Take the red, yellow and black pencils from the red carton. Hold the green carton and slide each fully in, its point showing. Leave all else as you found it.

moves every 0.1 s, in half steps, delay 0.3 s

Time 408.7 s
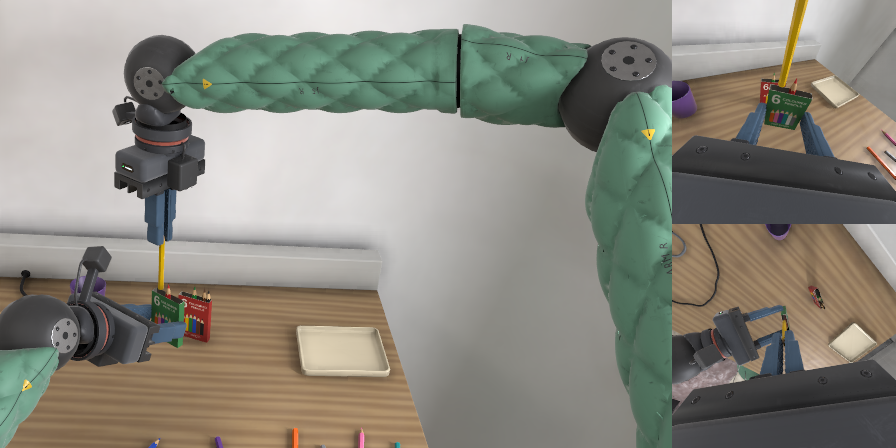C526 R458620465500600500552500585005e581545432 L461649462549539578585500447049e410657299

hold
hold
hold
R499498496
R499502496
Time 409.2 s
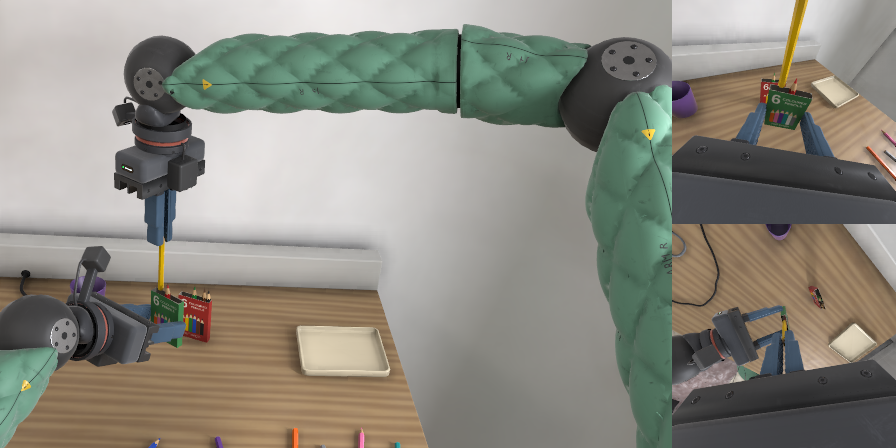C526 R458620465500600500552500585005e581545432 L461649462548539578585500447049e410657299

R500504498
R500502498
R502502498
R501502496
hold
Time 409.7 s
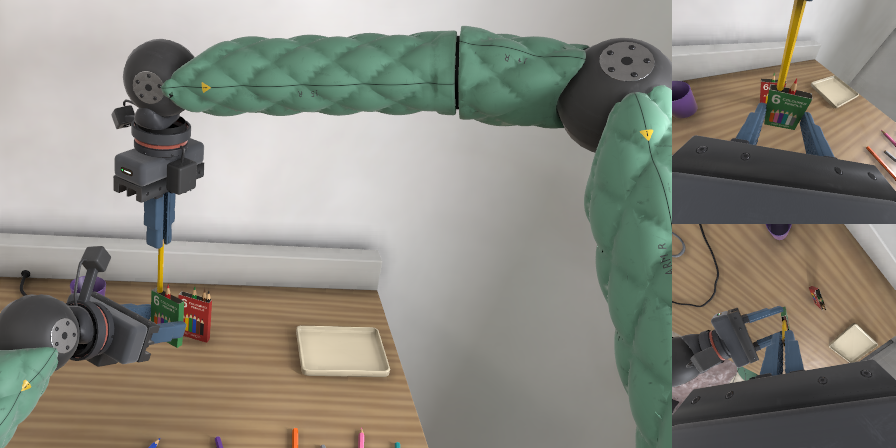C526 R458621465500600500552500585005e580545432 L461649462549539578585500447049e410657299

R499498496
hold
hold
R502512498
R502528498
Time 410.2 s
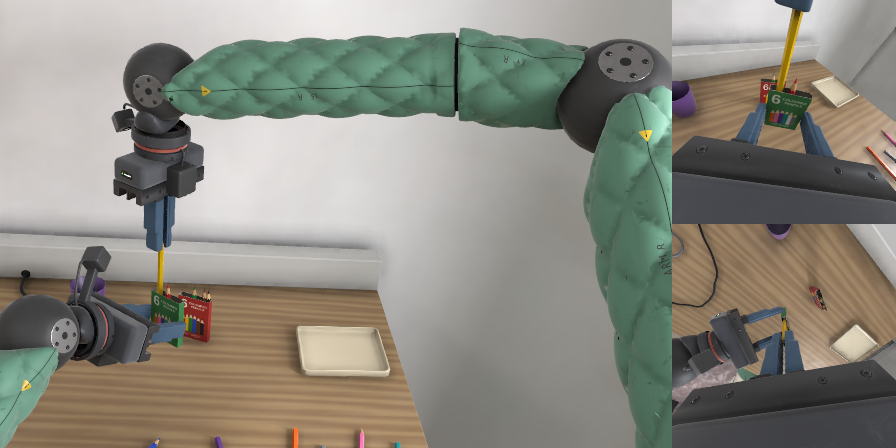C526 R458622465500600500552500585005e580545432 L461649462549539578585500447049e410657299

R502544498
R501552496
R501548496e480532517
R499540496
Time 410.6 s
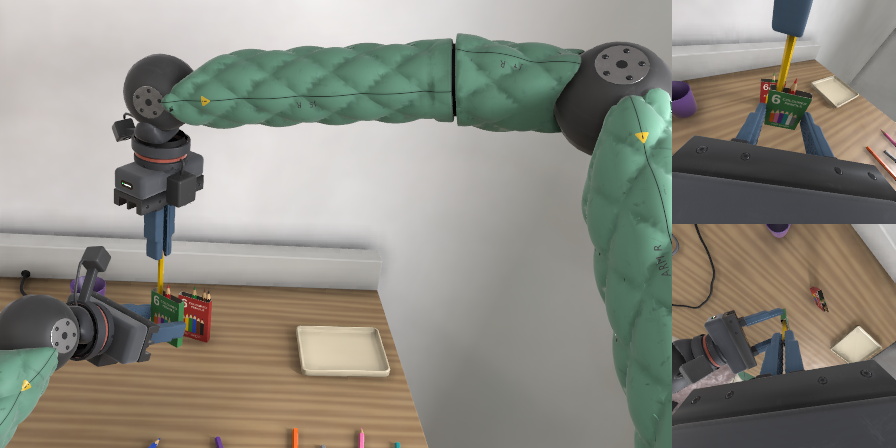C526 R458626465500600500552500585005e580546433 L461649462548539578585500447049e410657299

R501528496
R501514496
R502502498
hold
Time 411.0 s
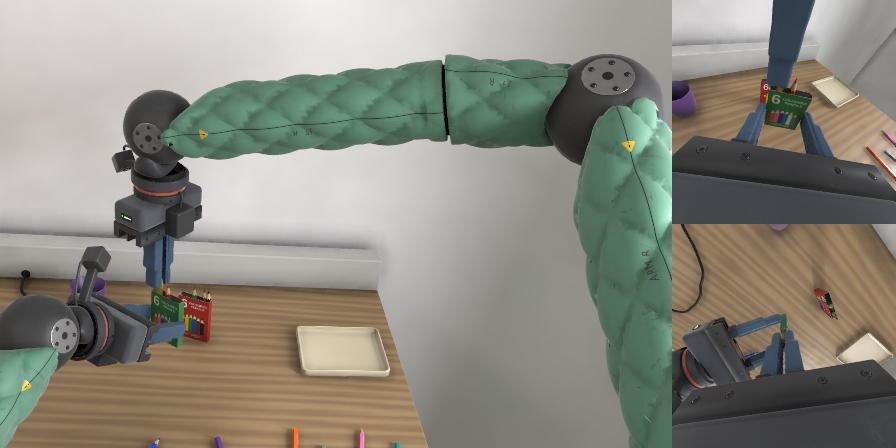C526 R458637465500600500552500585005e579550435 L461649462549539578585500447049e410657299

hold
hold
R500496498500500500527
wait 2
R501496496
